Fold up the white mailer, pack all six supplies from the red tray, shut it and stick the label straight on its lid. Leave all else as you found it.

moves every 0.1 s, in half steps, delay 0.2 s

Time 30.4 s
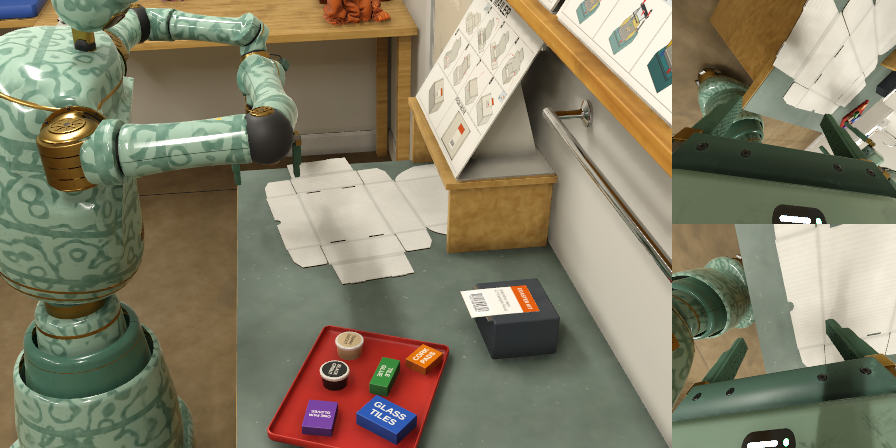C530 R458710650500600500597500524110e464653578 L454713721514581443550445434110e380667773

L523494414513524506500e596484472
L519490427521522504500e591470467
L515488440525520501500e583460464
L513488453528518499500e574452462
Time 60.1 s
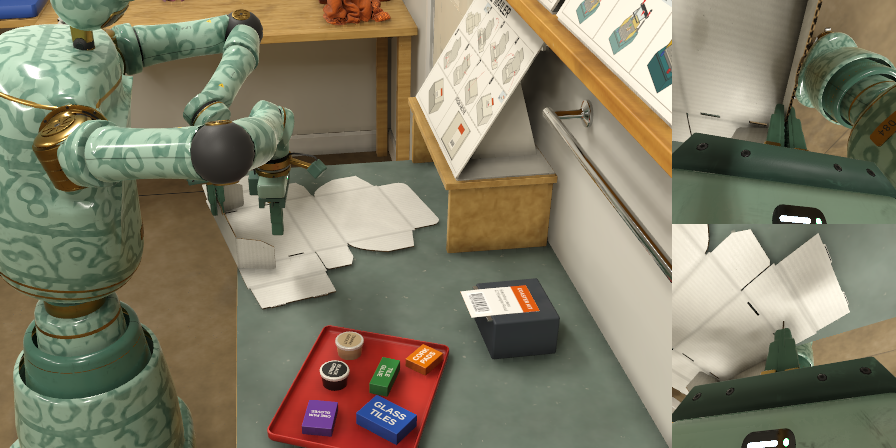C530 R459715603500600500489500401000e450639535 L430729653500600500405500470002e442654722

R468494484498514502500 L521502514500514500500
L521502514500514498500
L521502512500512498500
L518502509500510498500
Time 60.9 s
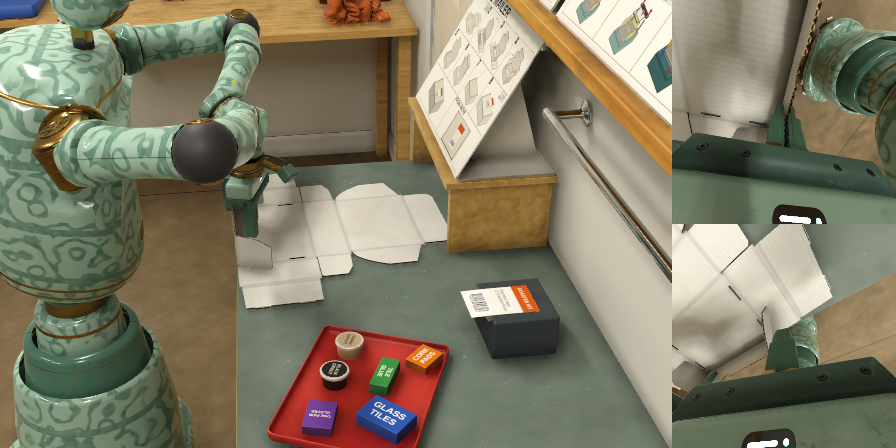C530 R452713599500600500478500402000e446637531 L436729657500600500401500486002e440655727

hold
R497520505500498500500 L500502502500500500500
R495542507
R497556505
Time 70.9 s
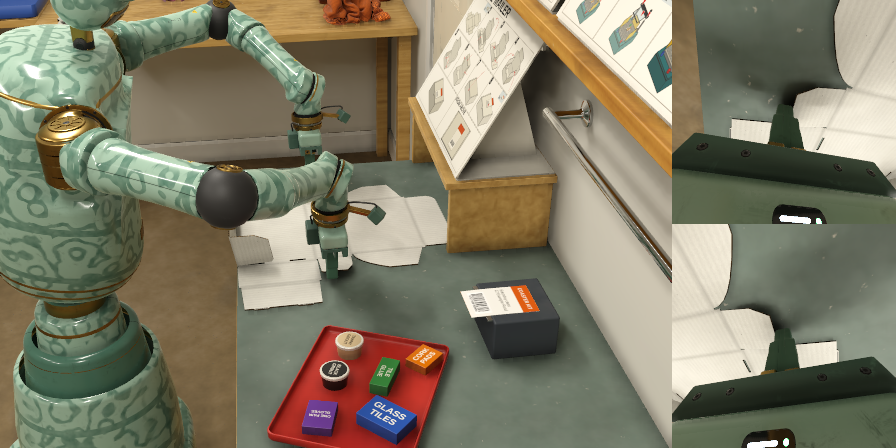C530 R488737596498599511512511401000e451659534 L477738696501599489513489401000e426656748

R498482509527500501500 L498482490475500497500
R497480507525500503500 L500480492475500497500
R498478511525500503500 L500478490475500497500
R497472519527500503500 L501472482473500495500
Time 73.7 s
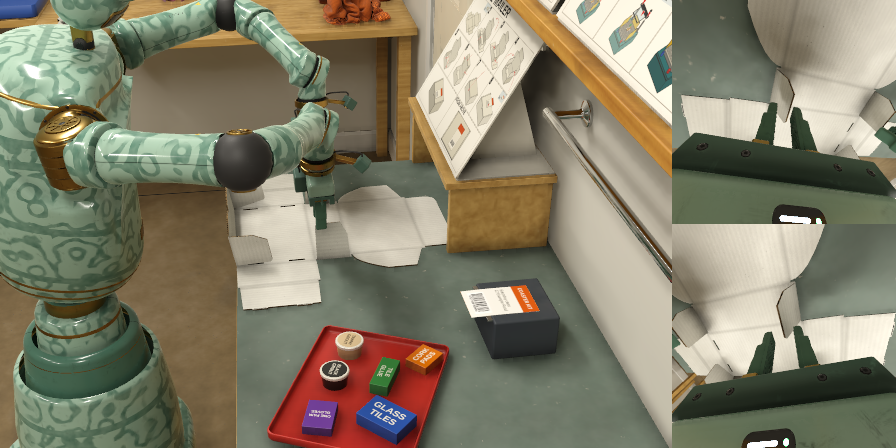C530 R481717620502599513513512402052e457645548 L482716675501599489513489402032e435643734

R432538537487500486500 L520502508514500501500
R445530531492500489500 L507500503
R466516516e506494533
R489504504498500498500 L500498500
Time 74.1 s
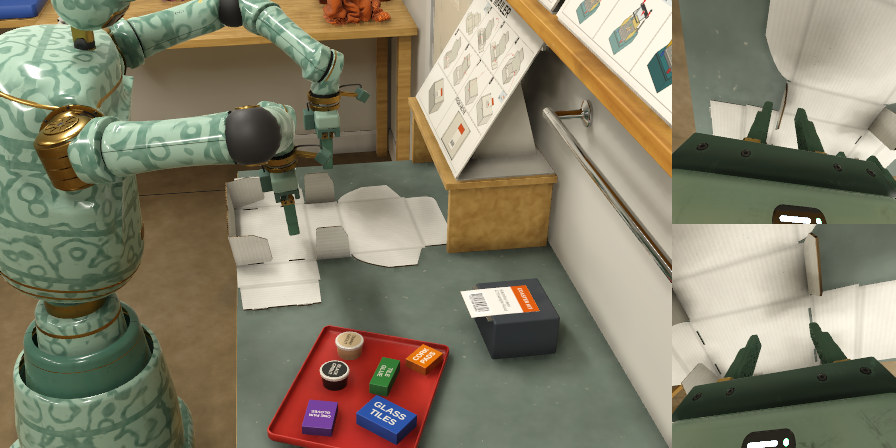C530 R467724627513599502513501401068e461643560 L486715678500600500513500401032e438641728

hold
hold
R499520494 L500510500500502500497
R498542490 L502524498
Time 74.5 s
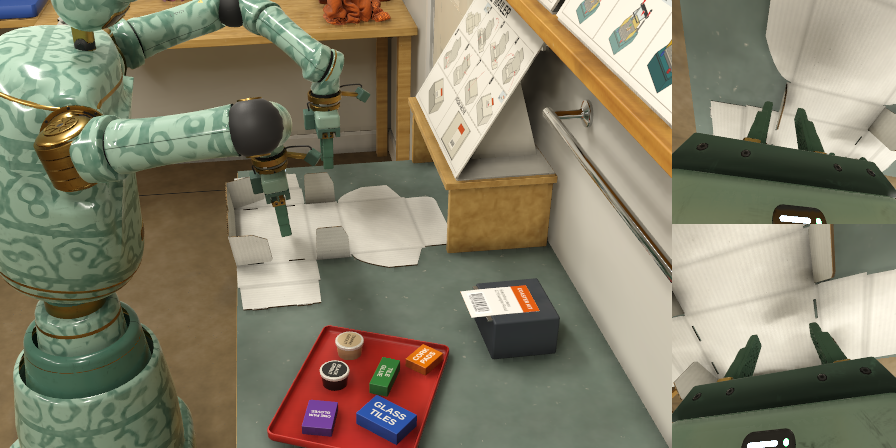C530 R466725628514599501513500401068e461642562 L486715678500600500513500401032e438641728

R500546492 L503538495500500500497
R502536498 L501542496
R498526500 L501538496
R498520500 L501528496500500500497
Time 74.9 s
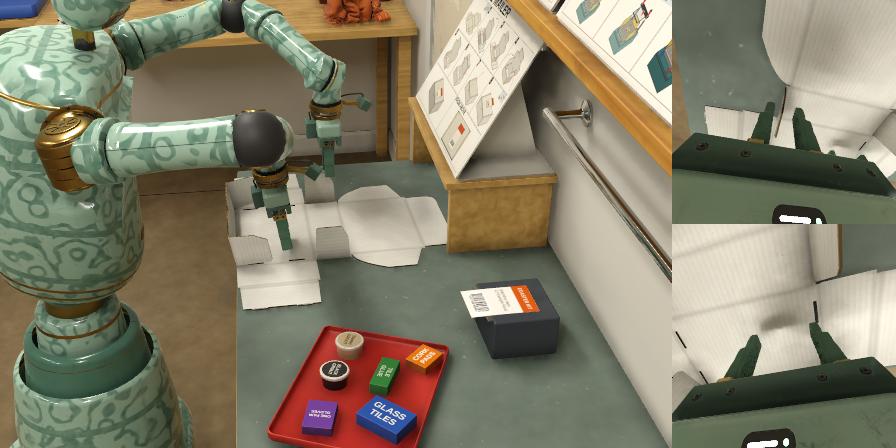C530 R466734627513599501513500401068e462648562 L487722677500600500513500401026e439646727

R500516500502502500500 L499516496
R498514500 L500504498500500498497
R498516500500500500500
R498520500 L500500502500500500497
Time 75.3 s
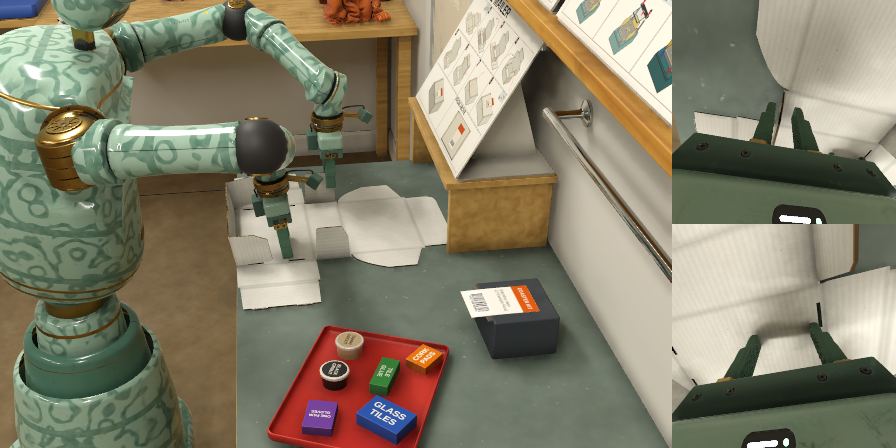C530 R466737627514599502512500401069e462650562 L487726676500600500513500401020e440648726

R498520498
L500500500500500500497
L496494499501500494500
L489488498502500487497
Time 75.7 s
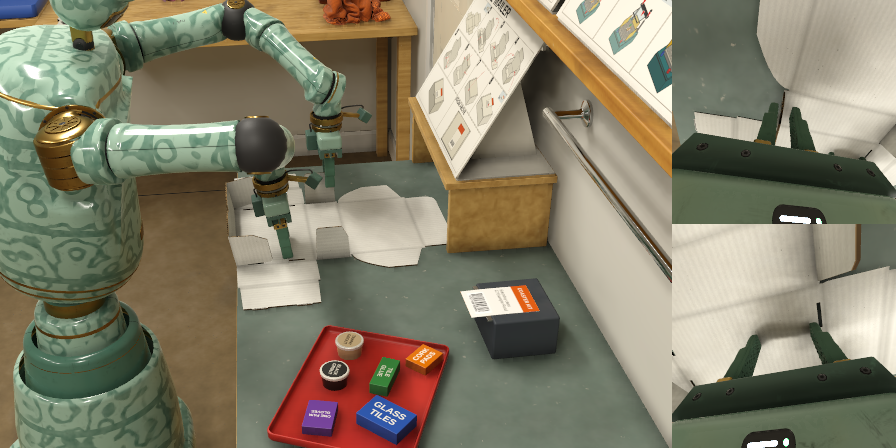C530 R466737627514599500512499401069e462650563 L487727676500600500513500401014e440648726

L483486497503500483500
L479484498504500479497e485470519
L473482497504500477500e483466519
L462484495502500479497e483466517
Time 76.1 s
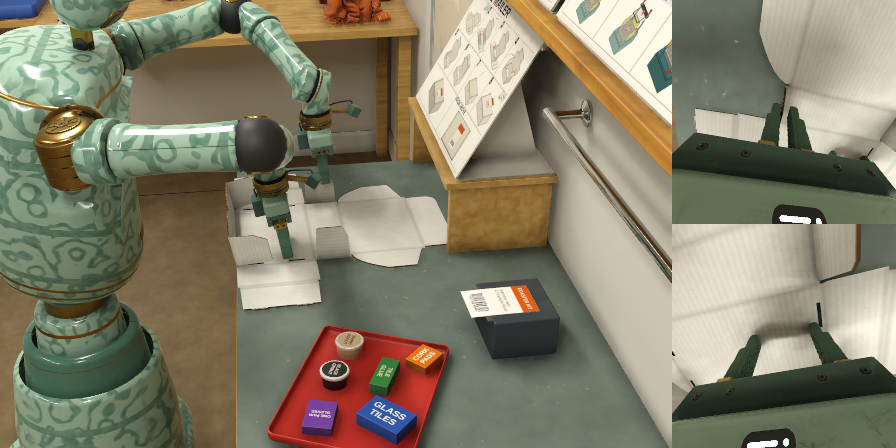C530 R466737627514599500512499401069e462650563 L484724676513599502513500401007e437644730

L456490494501500484500
L450496493502500487500
L443506490
R500520500 L439514489
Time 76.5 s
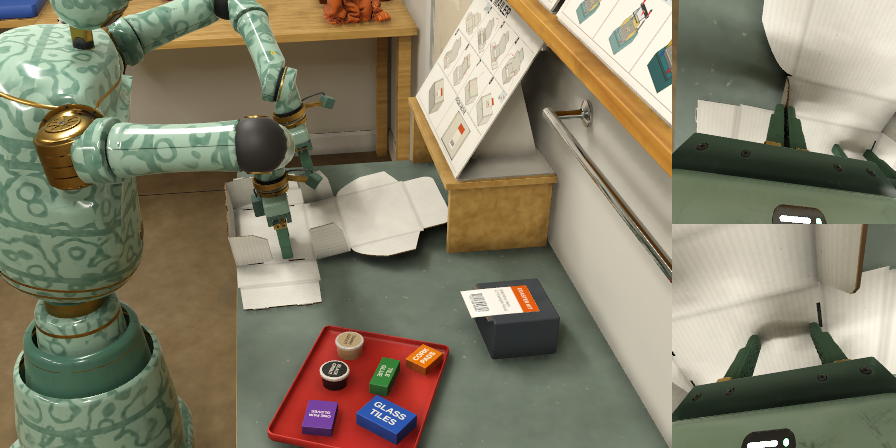C530 R466737627514599500513499401069e462650563 L475721675528596504513500401003e434638733

L441528491499502504507
L448538492
L458544494
L469540496
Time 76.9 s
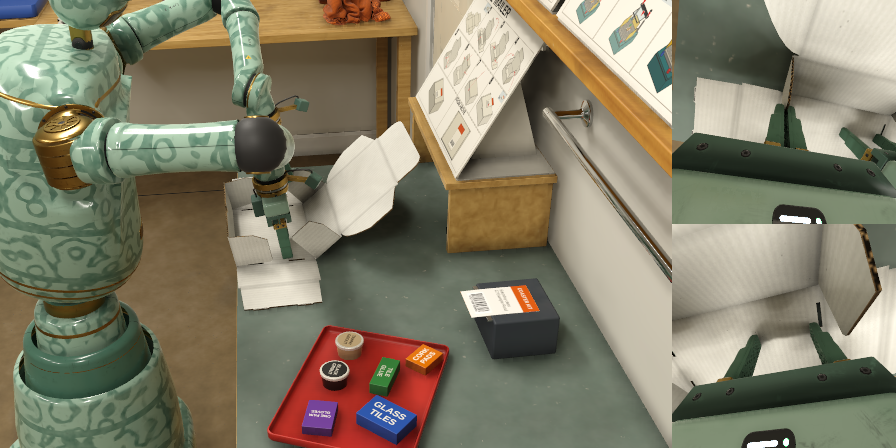C530 R466737627514599500513498401069e462650563 L464724673529595504513500401003e434637734

L483528497
hold
hold
hold
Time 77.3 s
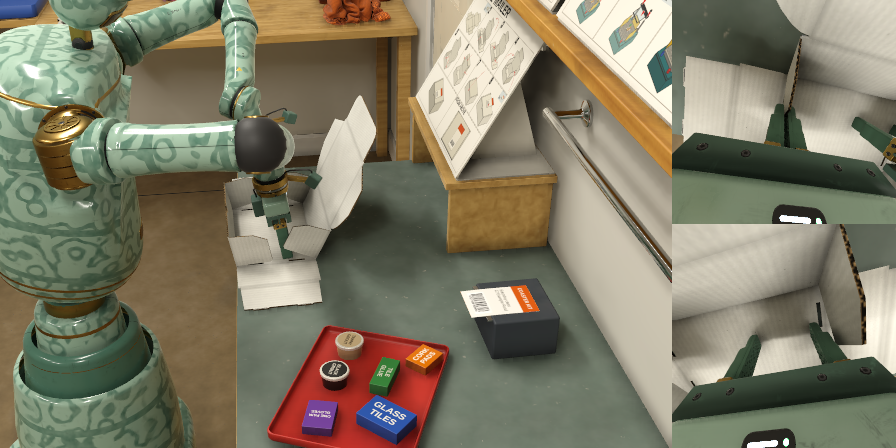C530 R466737627514599500513498401069e462650563 L459728673529596504513500401003e435640733

L502506500498500502492
hold
hold
hold
L498510498499502504500
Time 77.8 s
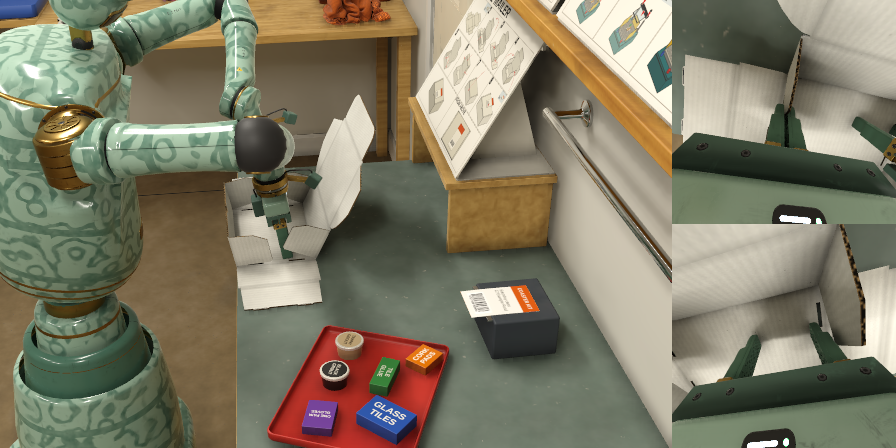C530 R466737627514599500513498401069e462650563 L459729673528596504513500401002e435640733

L493516497500502508500
L489522498498502511500
L487526496498502513500
L487530496497500515500
L487532498497500517500
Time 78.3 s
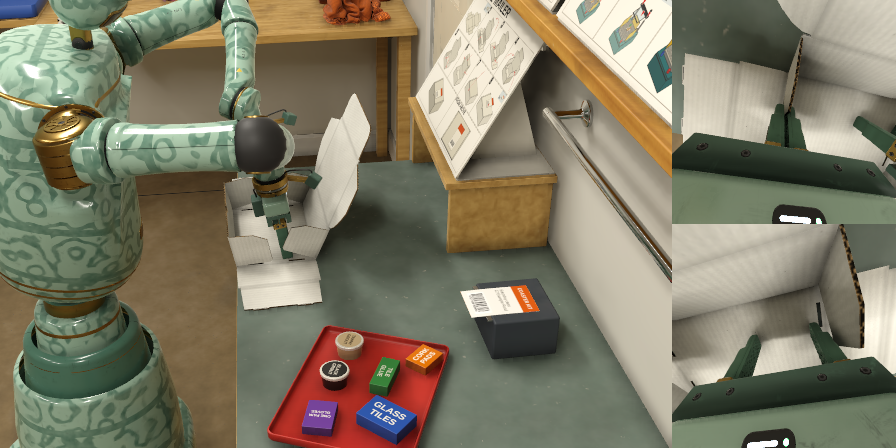C530 R466737627514599500513498401069e462650563 L458729673528596504513500401002e435641733

L494526499
L498522498498502509500
L500518500
L502514500499500506500
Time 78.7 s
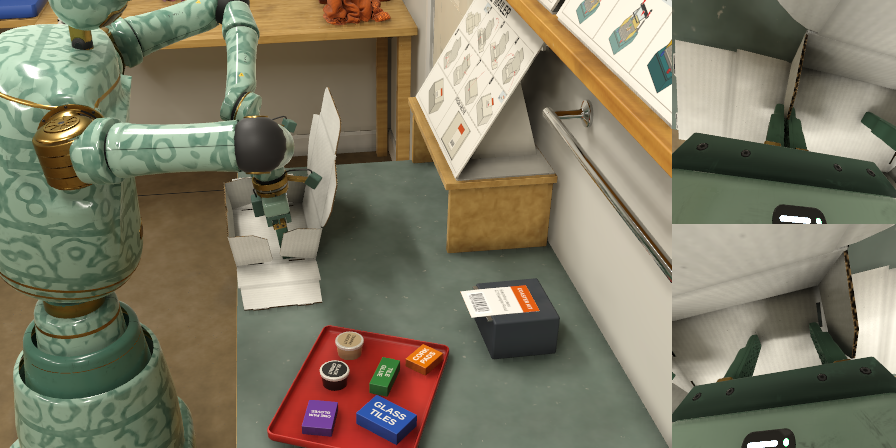C530 R466737627514599500513498401069e462650563 L456733673522597503513500401003e435643733

hold
hold
R498492498504502501496
R497462496504500499490
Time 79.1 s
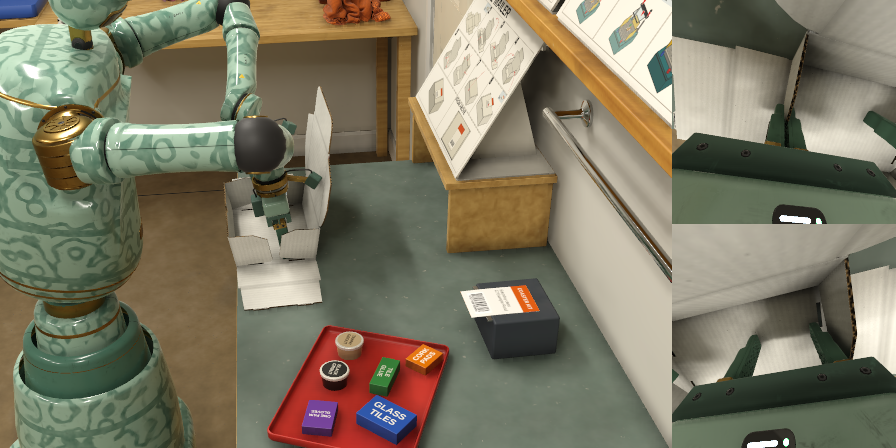C530 R466737627514599500513498401069e462650563 L456733672521598503513500401002e436643733

R497424496504500497500
R494402491501500496488
R496410470500498500500
R502428447499498504484
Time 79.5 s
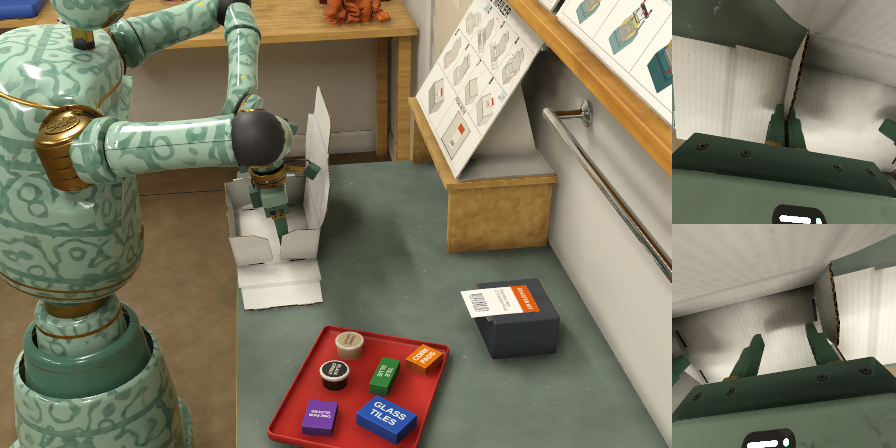C530 R465726626516599502513500401047e460640559 L456733672521598503513500401002e436643733

R509462419498500509500
R514492400498500511485
R514506392496500513500
R514508390496500513491
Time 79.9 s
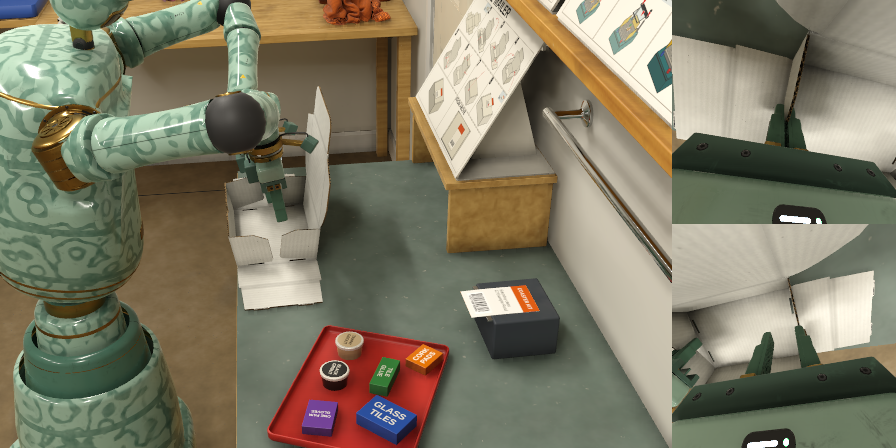C530 R466713613512599502514501401017e452636541 L456733672521598503513500401002e436643733

R514512392496500511500
R514522392496500511495
R513538398
R513552408497500505500
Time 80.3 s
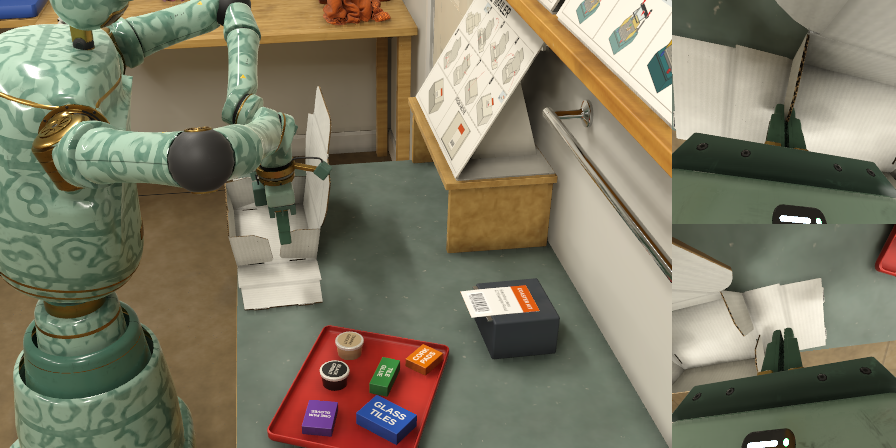C530 R468716590503600501514501401000e441642523 L456733672521598503513500401002e436643733

R510552425
R508542444
R504524469
R502510489
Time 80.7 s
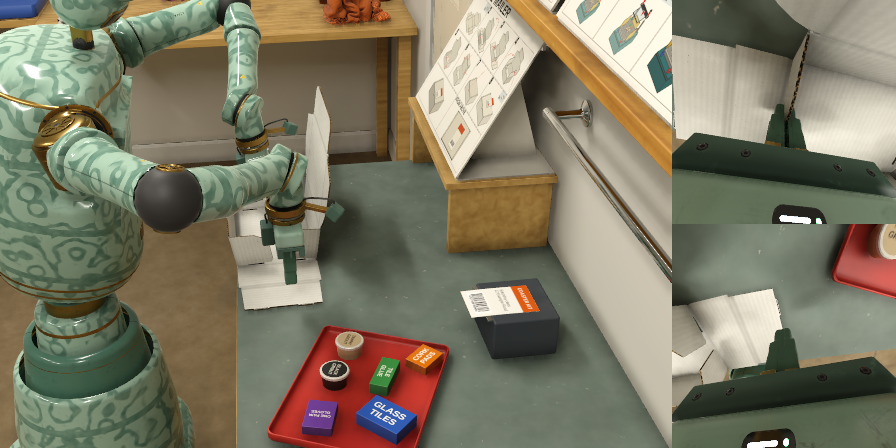C530 R470726572500600501514501401000e433650514 L456733672521598503513500401002e436643733

hold
hold
hold
hold
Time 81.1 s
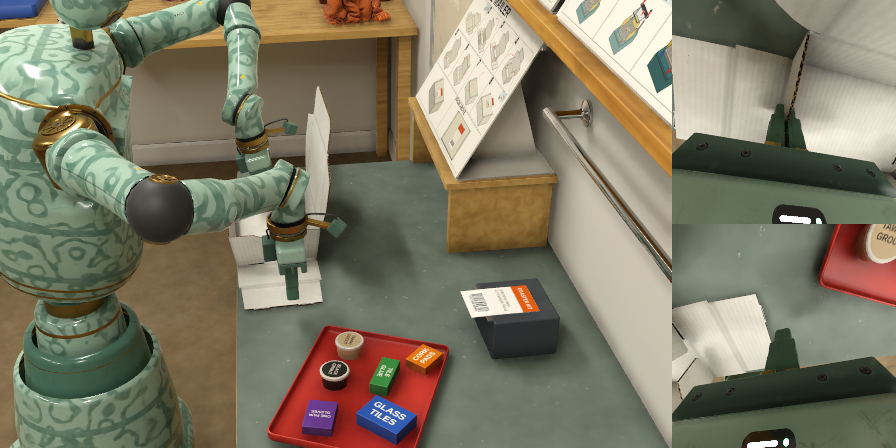C530 R470728569500600500514500401000e432650514 L456734672521598503513500401002e436643733

hold
R502500502
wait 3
R494526503500502500500 L498516500
R491548506 L496522501
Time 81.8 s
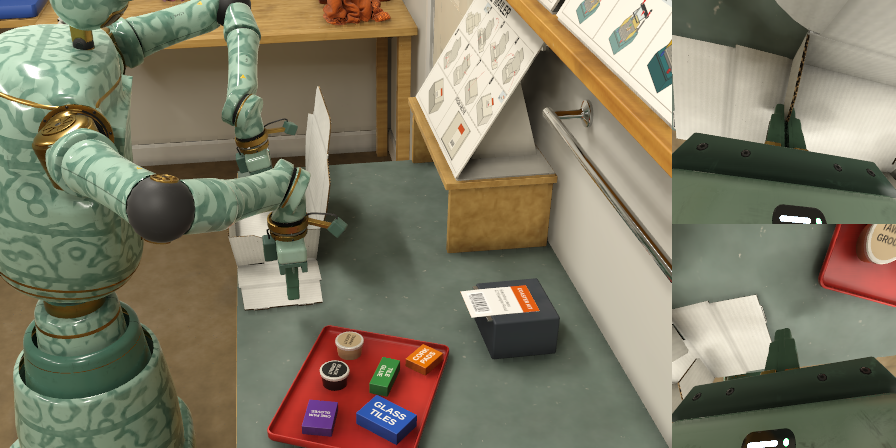C530 R470728570500600500514500401000e432650514 L456734672521598503513500401002e436643733

R493550505500502500500
R497540505 L500514500
R498522511
R499506514
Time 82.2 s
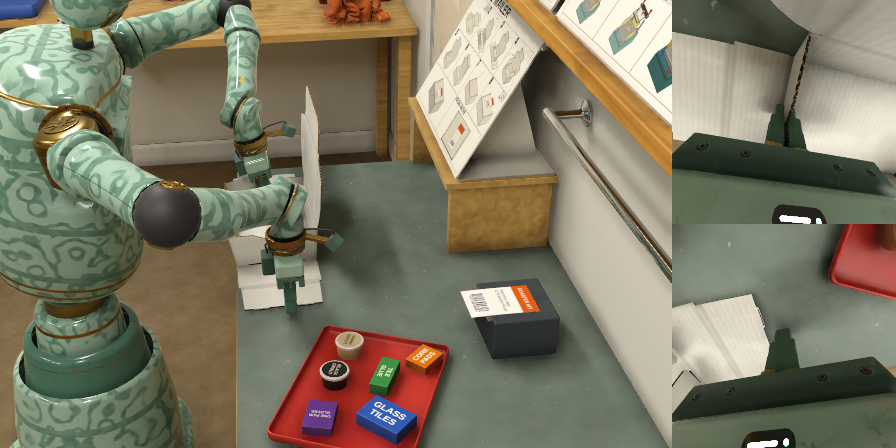C530 R469737570500600500512500401000e434654515 L455735672521598503512500401002e436644733

R497504519
R499504516
R500504512
hold
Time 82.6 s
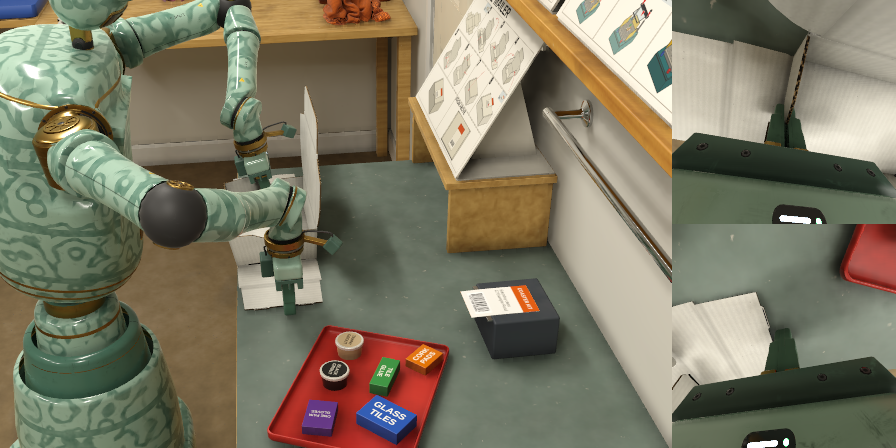C530 R468738573500600499513499401000e436654517 L455735672521598503513500401002e436644733

hold
hold
R501500508504500499500
R500496512508500500500
R500488510518500501500
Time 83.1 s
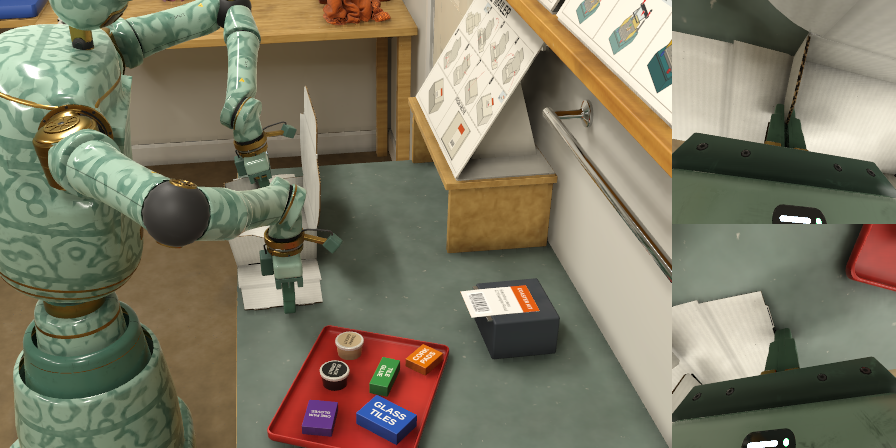C530 R468738574500600500513500401000e437654517 L455735672521598503513500401002e436644733

R500478508529500501500
R500472508536500497500
R500468510538500497500
R499464516538498497500
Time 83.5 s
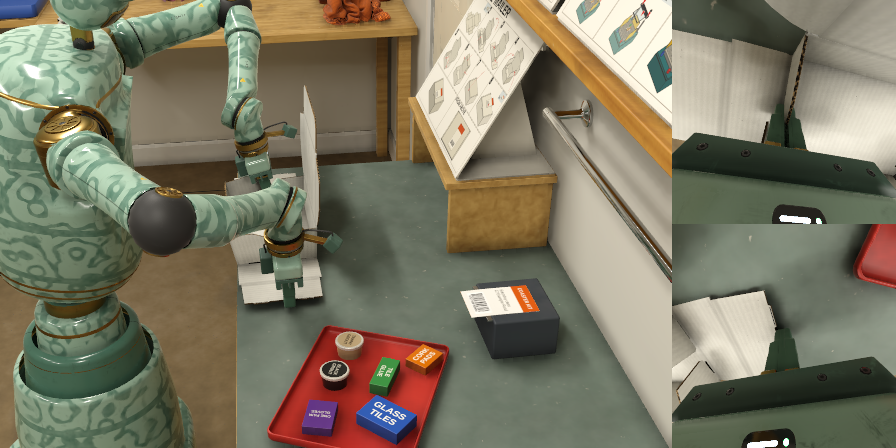C530 R468734576500598519512519403000e429655511 L456735672521598503513500401002e436644733

R500456520538498497500
R497448529536498497500
R497440537536496497510
R495436548528496499507
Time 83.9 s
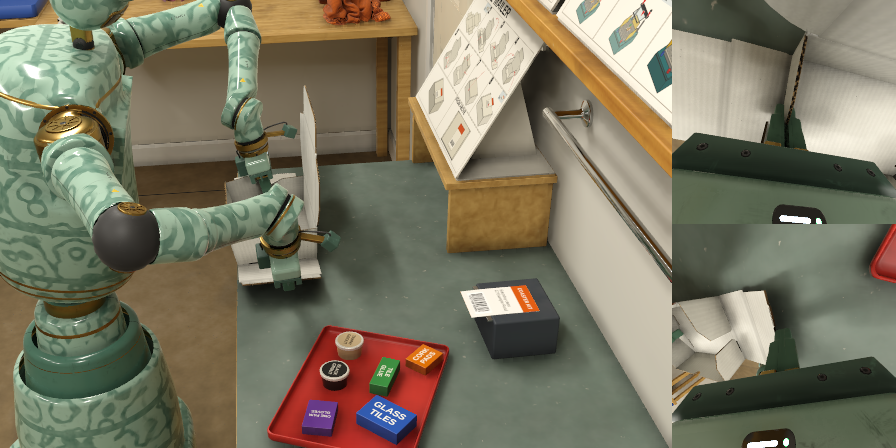C530 R468725580502589545514545412000e419657505 L456735672521598503513501401002e436644733

R492438554516498501524
R493450560508500500500e525482512
R493466560504500499540e534478518
R494482564502498500528e543484524
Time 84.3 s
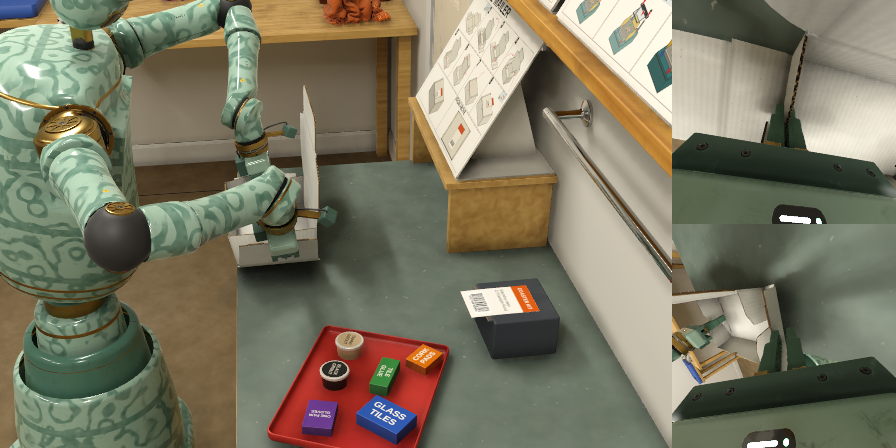C530 R467712591502582558516557419030e420655506 L456735673521598503513501401002e436644733

R491496569500498502530
R486510566502500502500
R484518556504500501497
R487524547506500499500
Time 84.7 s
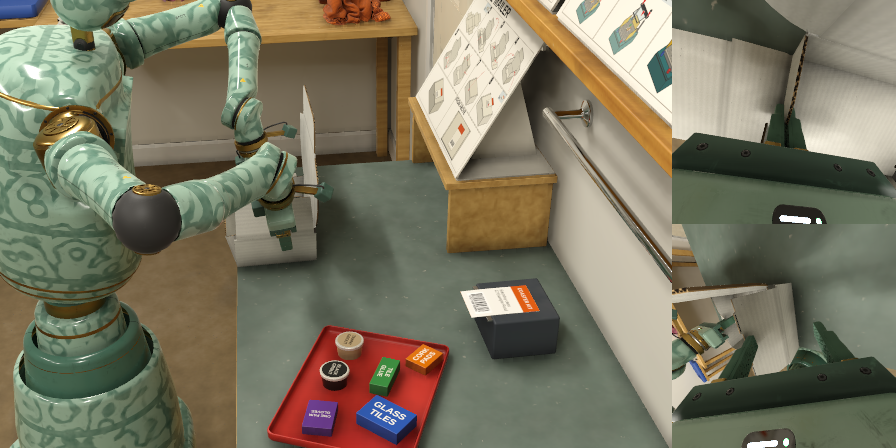C530 R465711605501581558516557420079e430652512 L456735673521598503513501401002e436644732

R492528544504500499487
R495530538498500500500
R497530529492500500497 L498508498497502505511
R497526517485500497500
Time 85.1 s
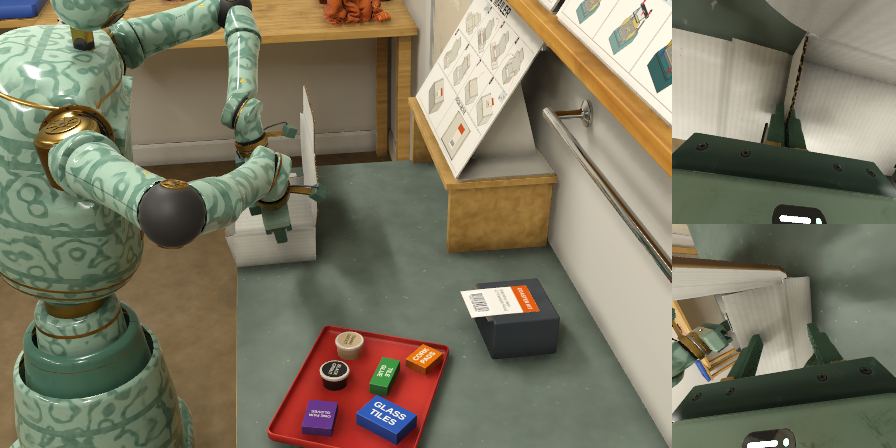C530 R463716615501580560515559421063e437654517 L456735673521598503513501401002e436644733

R499520506479502498497 L500508498499500504523
R498516500477502498500
R500514500477502496500 L500492500498502502503
R500510500483500497500 L498454500
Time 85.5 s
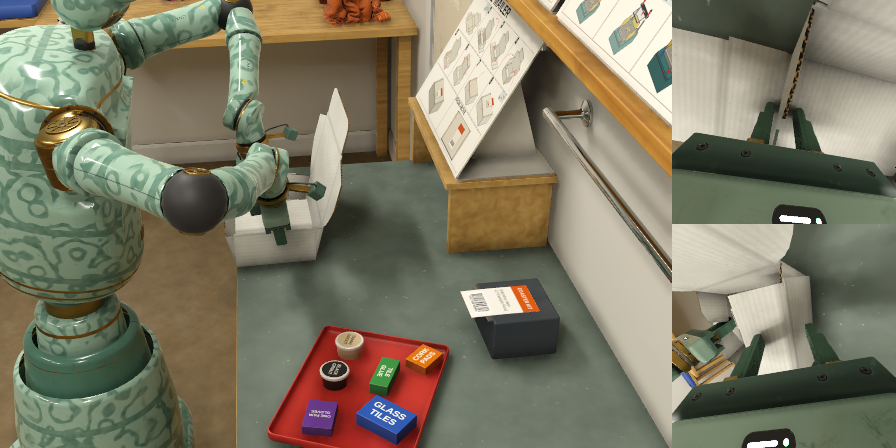C530 R463720617503587549515548414058e444651524 L456736672519598503513500401027e436645733

L498412500500502500505
L498394500502506500500
L498402498502516502510
L498438500505540505500
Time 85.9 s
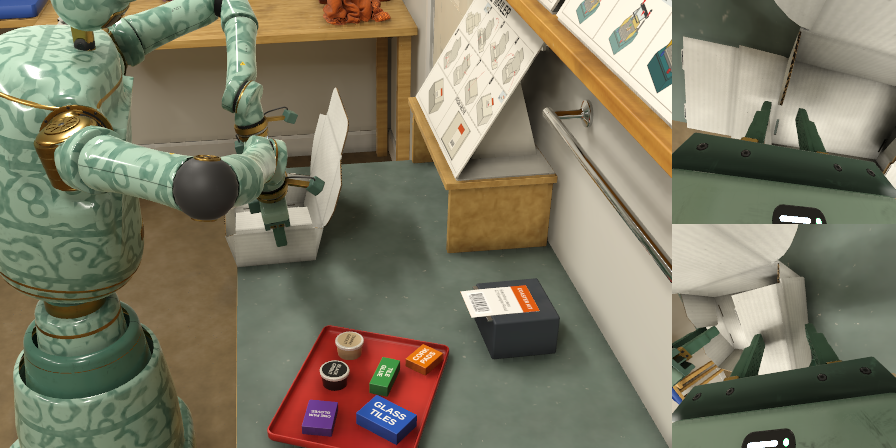C530 R463721617504590543516542411058e446649527 L456721672519598502510500401035e432634735

L498476500506562509510
L500496500506572509500
L500498500507572507511
L498498500507572507500
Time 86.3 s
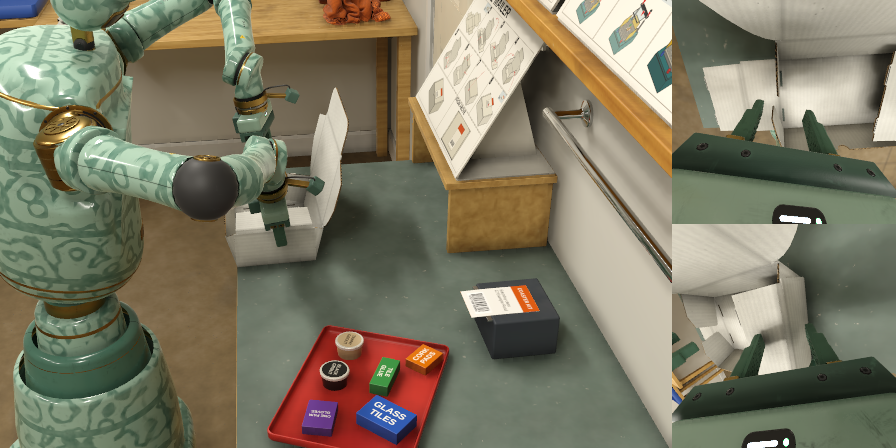C530 R463721617504590543516542411057e446649527 L455713672514599498470502405055e429633739

L496498501505574507510
L496500501505574507500
L498500502507574507510
L498498500507572507500
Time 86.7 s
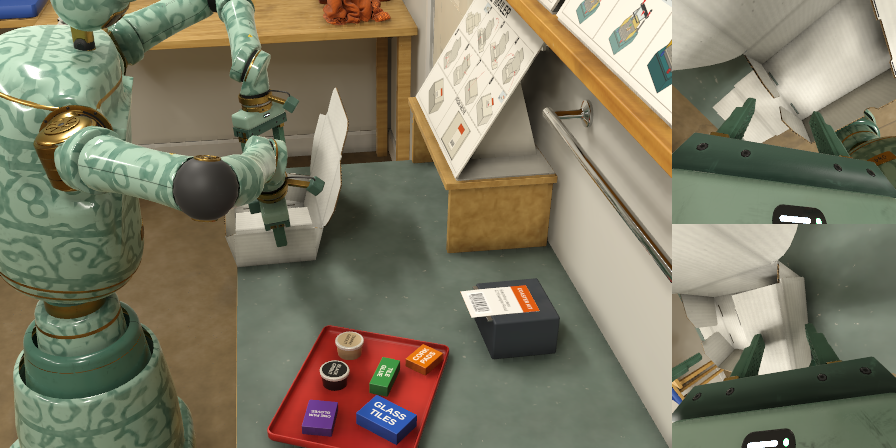C530 R463721617504590543516542411057e446649527 L455713673507600496424503435076e429638741

L496498501507570507506
L496498503505560507500
L498500502505546505500
R500502498 L500500500502526502500
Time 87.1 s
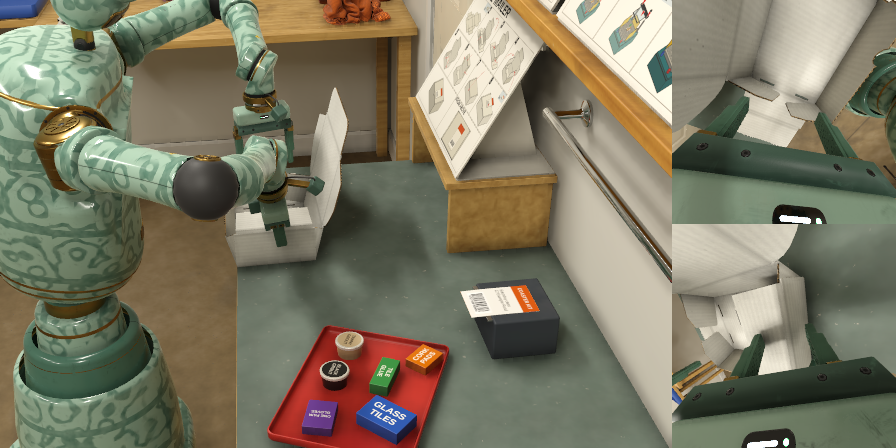C530 R463721617504590543516542411057e446649527 L454712673500600499402500480092e431641740

hold
hold
L498516509500508500496
L496532513500516500500
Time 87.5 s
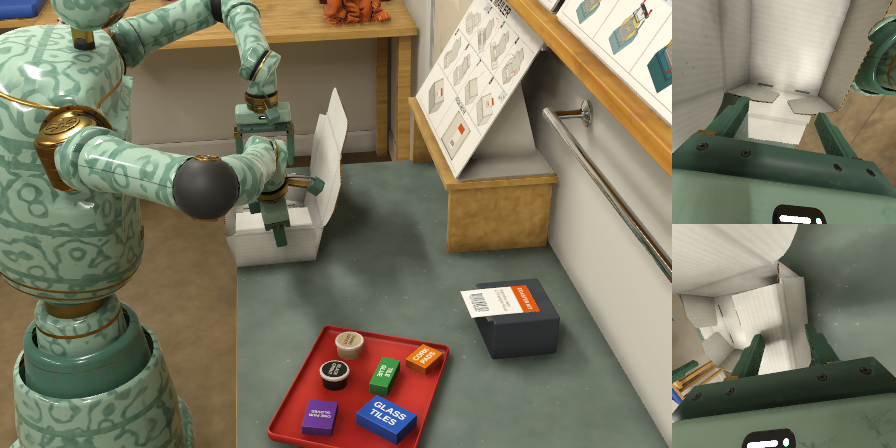C530 R463721617504590543516542411057e446649527 L454712673499600500400499492092e431642740

L498532511500512500500
L498524502500504500496
L500520498
L499522496500500500487
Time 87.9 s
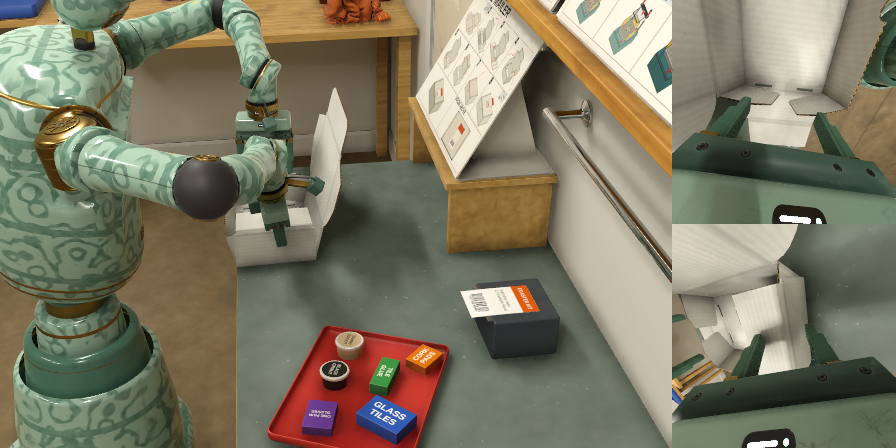C530 R463721617504590543516542411057e446649527 L454719675499600500400499500084e431647741

L499524494500498500500
L499524492500496502490
L498528490500496502500
L498526490500496502500
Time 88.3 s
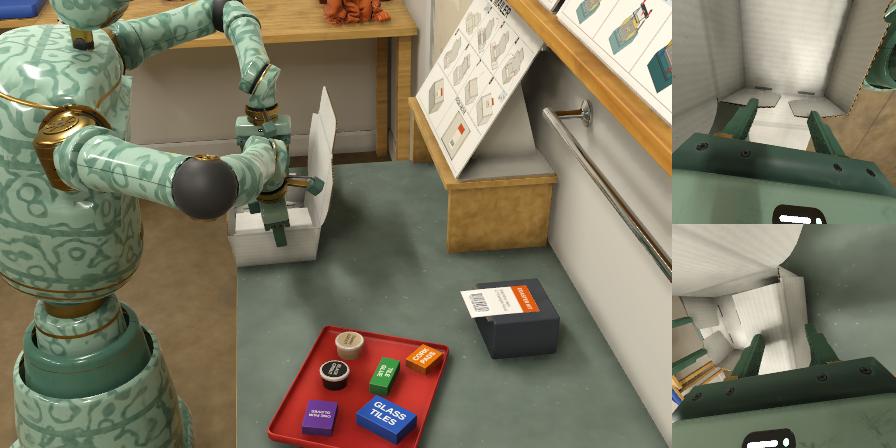C530 R463721617504590543516542411057e446649527 L454720674500600500400500499058e432648740

L497528494
hold
hold
R504510509486504492497 L496528501498500502493
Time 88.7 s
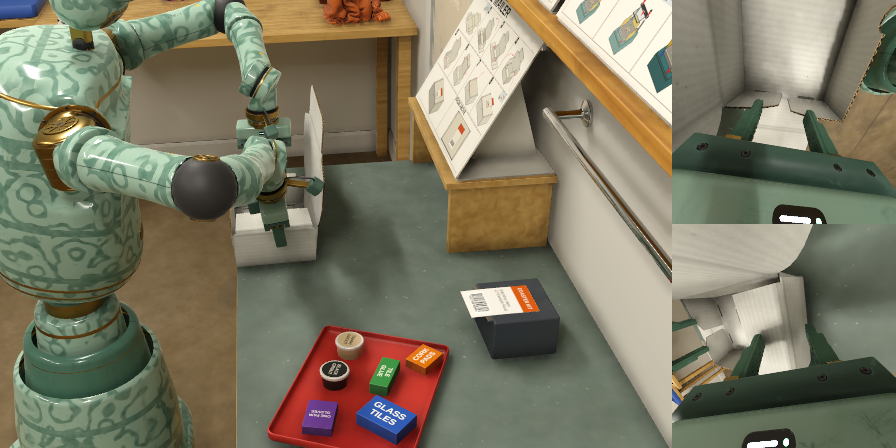C530 R463721617504590543516542411057e446649527 L455721672500600500400500497057e433648739

R505520517473506487493
R505526513470506483500
R503528504475504484500
R504526499477504486500
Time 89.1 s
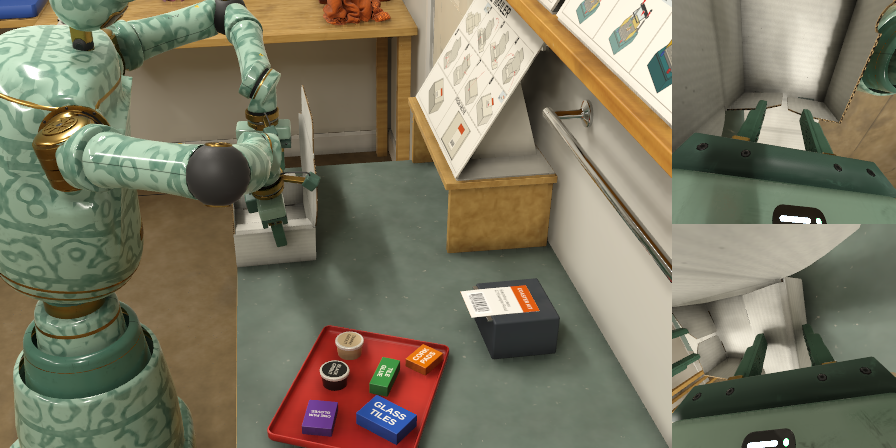C530 R464725619513595529515527405050e452646537 L455721672500600500400500498047e433649739

R506520501480504490495
R508516500480504492500
R508518500482504491490
R510524498485506486492
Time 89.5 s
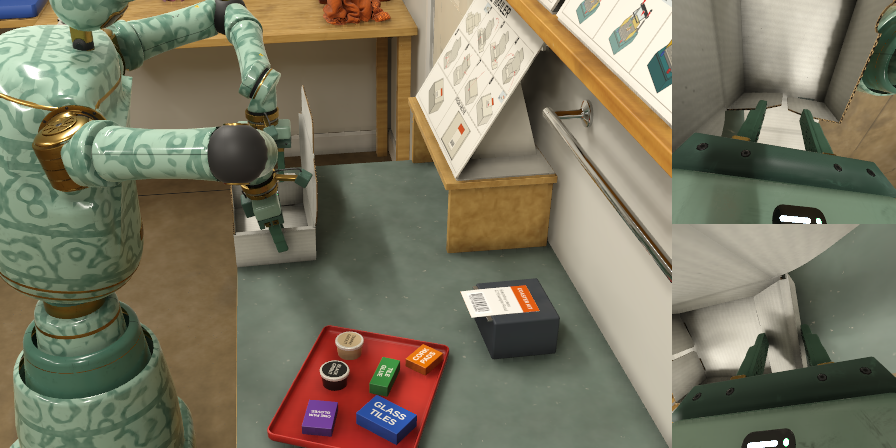C530 R465729618522597513514510402046e457644548 L455721672501600500400501498047e433649739

R511528496488504482490e513504538
R512516486494502481483e505502513
R510498480501500484500
R508496486502500489490
